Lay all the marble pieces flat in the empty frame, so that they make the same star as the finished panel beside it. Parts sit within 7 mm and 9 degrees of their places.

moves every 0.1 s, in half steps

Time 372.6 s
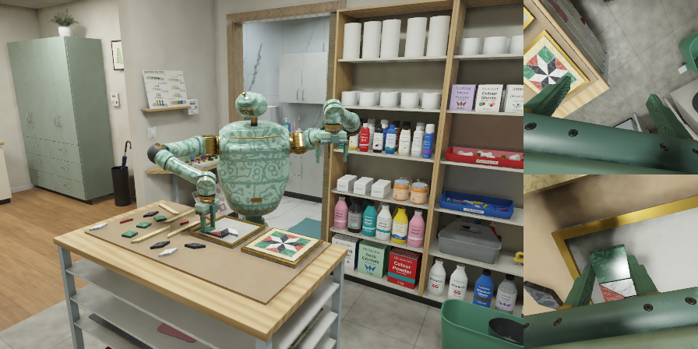C515 R441666622500600499556501583048e382587656 L574592632499600500599501514110e609561691

R500500500499500498507
R500498500500500500500
hold
hold
hold
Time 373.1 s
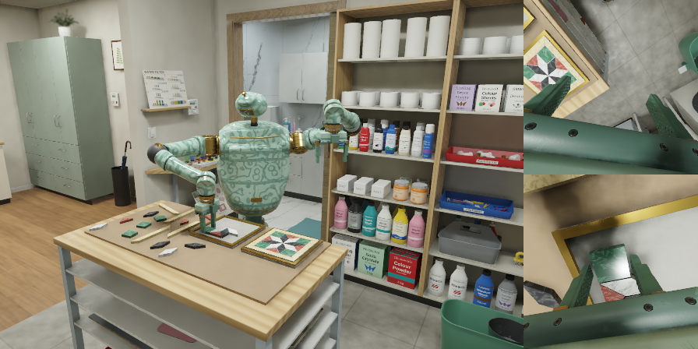C515 R441666622501600499556500583055e381587656 L574592632499600500599501514110e609561691

R499474502
R496452499500498500500
R485458490500490500500
R466476477500480500493
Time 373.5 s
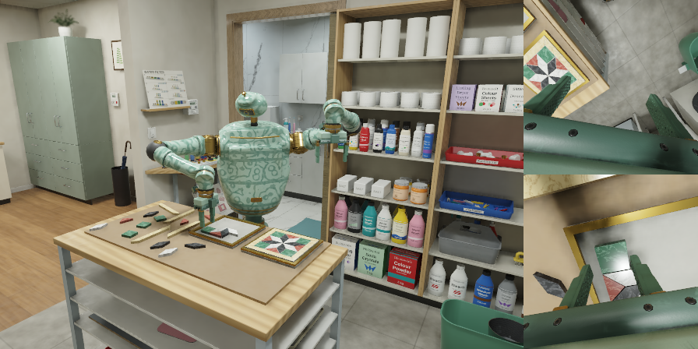C515 R440658621501600499553501585055e380584658 L574592632499600500599501514110e609561691

R443492462500468500500
R425498451500458500500
R415500443501452502500e484508515
R411498438500448500500e490506509
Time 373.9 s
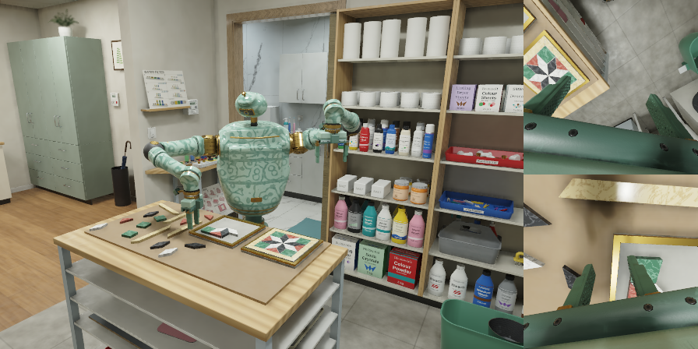C515 R427657612501600499530500595048e375586662 L574592632499600500599501514110e609561691

R409498437498446501500
R407500439498446501500
R415504443498452501500
R427508450499458502500
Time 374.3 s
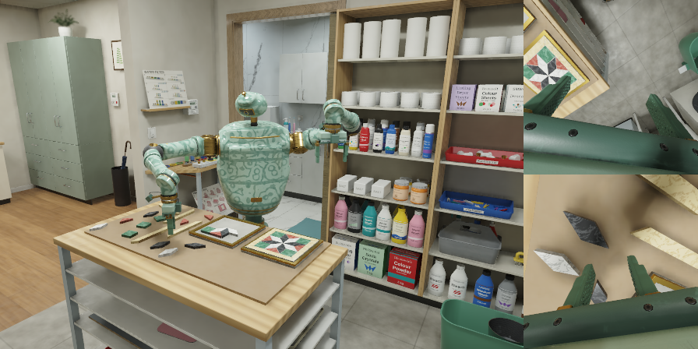C515 R407657599501600500491500600048e375589662 L574592632499600500599501514110e609561691

R445512462499466502500
R463514473498478501500
R482510487498488501500
R494504495
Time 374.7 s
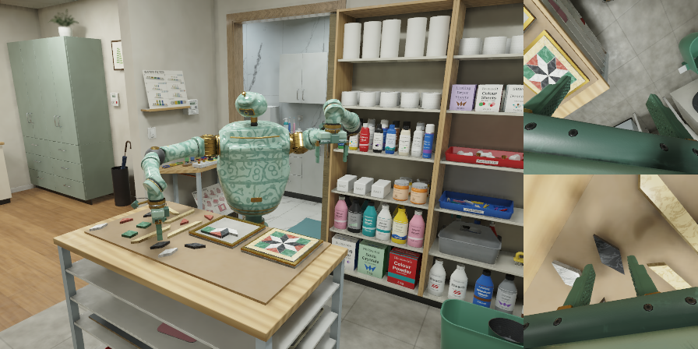C515 R396660591501600500469500595048e377592660 L574592632499600500599501514110e609561691

hold
hold
R501498502
hold
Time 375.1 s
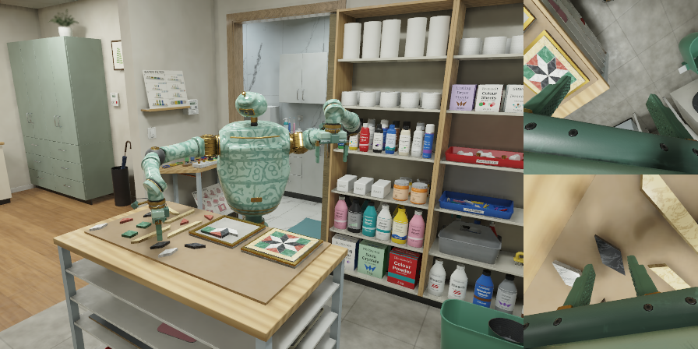C515 R396660591500600499468501595048e377592660 L574592632499600500599501514110e609561691

R501510502
R501532502
R501540502
R500530500
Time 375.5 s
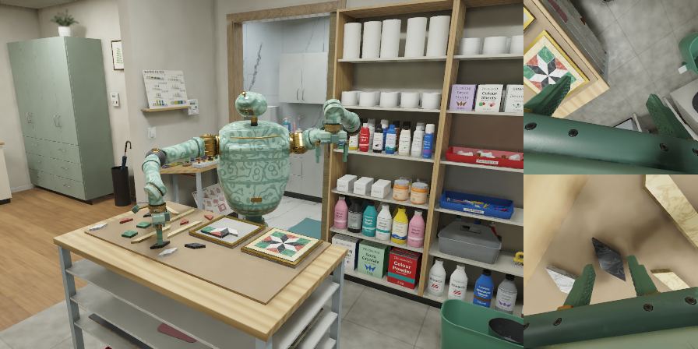C515 R396666591500600499468501595048e378594660 L574592632499600500599501514110e609561691

R500514500
R501504502
hold
hold
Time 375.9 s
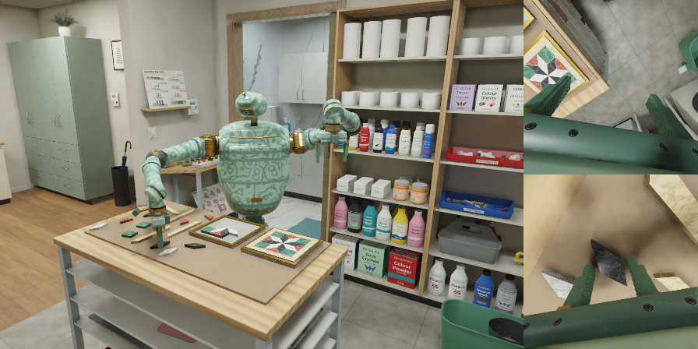C515 R396668591500600499468501595048e378595660 L574592632499600500599501514110e609561691

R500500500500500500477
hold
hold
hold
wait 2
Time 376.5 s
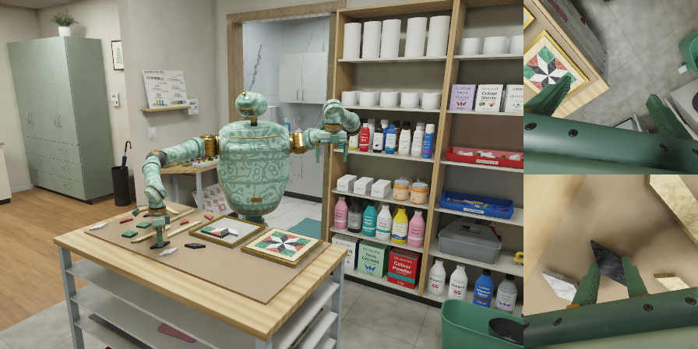C515 R396668591500600499468501595033e378596659 L574592632499600500599501514110e609561691

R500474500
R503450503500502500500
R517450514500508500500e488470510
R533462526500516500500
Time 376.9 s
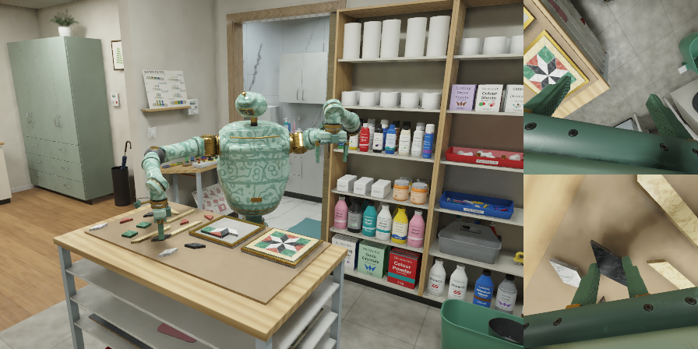C515 R399659593500600499473501596034e376592661 L574592632499600500599501514110e609561691

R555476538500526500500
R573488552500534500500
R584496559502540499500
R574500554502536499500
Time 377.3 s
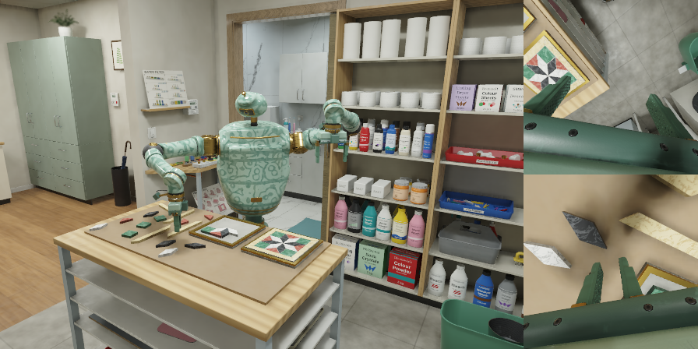C515 R414657604500600498498502600025e374588663 L574592632499600500599501514110e609561691

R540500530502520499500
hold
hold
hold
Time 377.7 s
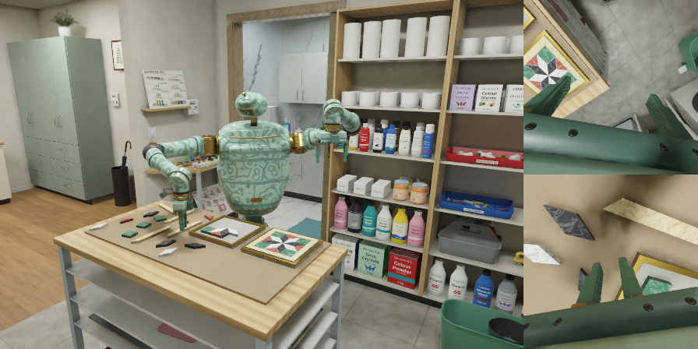C515 R417657606500600499504501600025e374587663 L574592632499600500599501514110e609561691

R498498499500498500500
R485498490500492500500
R466500477500482500523
R445500462500470500500
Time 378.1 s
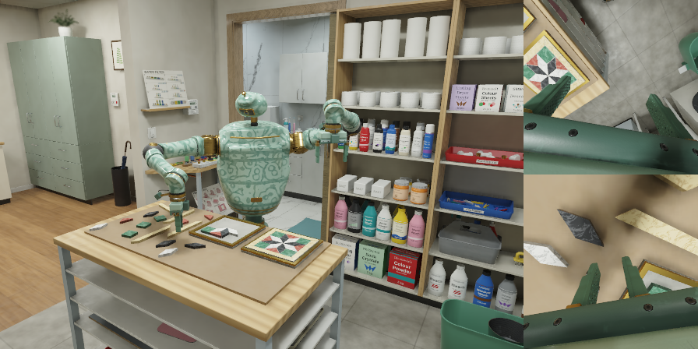C515 R414657603500600499497501600033e374588663 L574592632499600500599501514110e609561691

R435502454500464500500
R443512462500470500500
R461520472500480500500
R479514485498490501500
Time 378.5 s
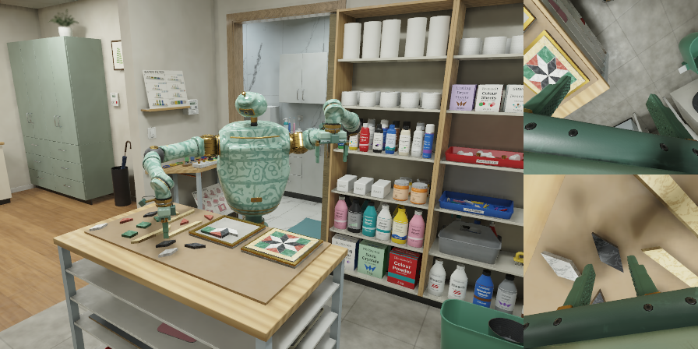C515 R401660595500600500475500597048e376591661 L574592632499600500599501514110e609561691

R493504496498496501500
hold
hold
R502520501
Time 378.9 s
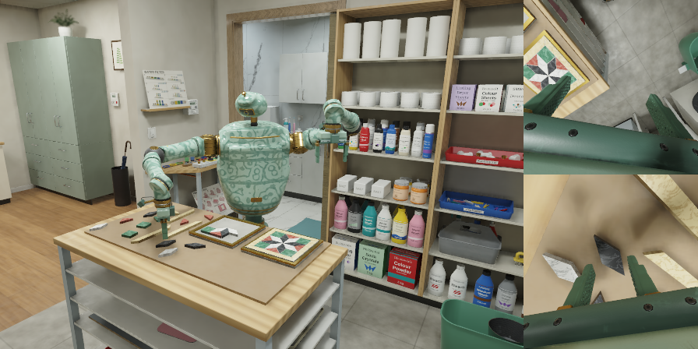C515 R401661594500600499474501596048e376592661 L574592632499600500599501514110e609561691

R502540501
R500536500
R500522500
R501510502
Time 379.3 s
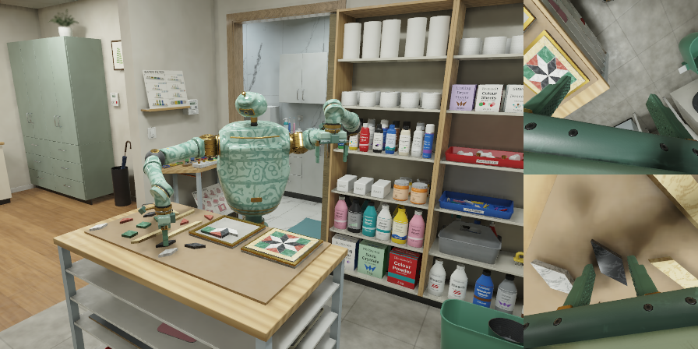C515 R401668594500600499474501597048e377595661 L574592632499600500599501514110e609561691

hold
hold
R500498500500500500477
hold
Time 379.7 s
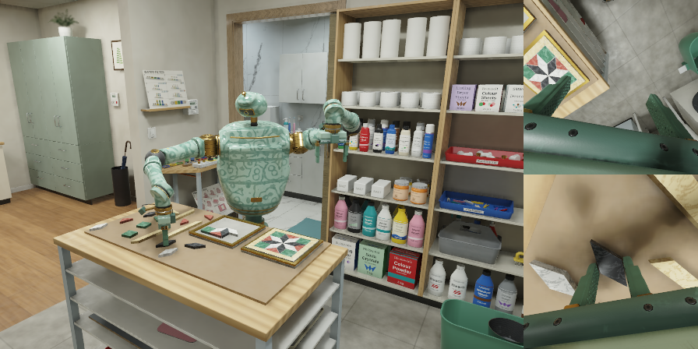C515 R401668594500600499474501597033e377595661 L574592632499600500599501514110e609561691

hold
hold
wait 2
R501474502
R505450503498502501500
